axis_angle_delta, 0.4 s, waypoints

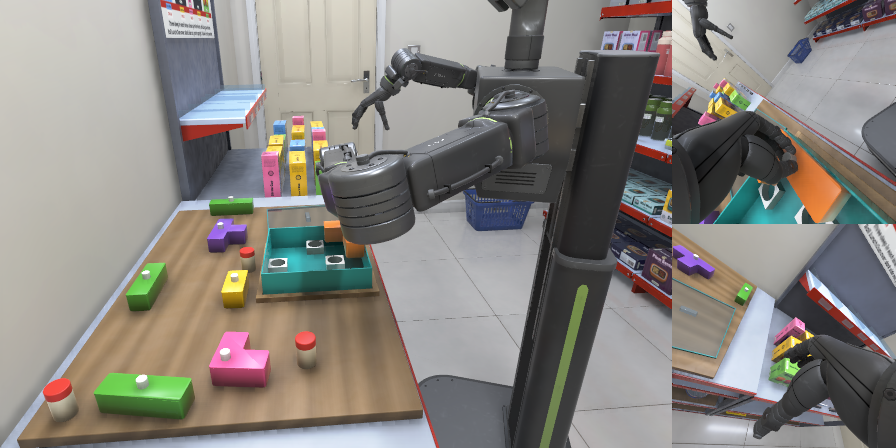R 418 -336 242, 0 0 -100, 100 0 0, 81, tips 13 -10 103, 18 89 104, 3 90 105, -11 90 102, -24 88 86. L 367 91 101, 2 -2 -100, -9 100 -2, 6, tips 13 -29 104, 20 -47 105, 4 -48 105, -9 -36 47, -18 -35 43. Base. Camera 151 944 490, 26 -88 -40, -96 -28 -2

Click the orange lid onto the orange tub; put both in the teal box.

right position: 0.0 0.0 0.0; rotation: -0.44 -0.74 -0.51 0.1; thumb: 0.0 0.0 0.0
left position: 0.0 0.1 -1.2; rotation: -0.22 0.77 -0.60 0.2; gripper: 0.0; thumb: 0.0 -1.6 -0.6; index: -0.2 0.8 -0.3; middle: 0.1 0.7 -0.4; ring: 0.0 0.0 0.0; little: 0.1 0.1 0.1
base: 0.0 0.0 0.0
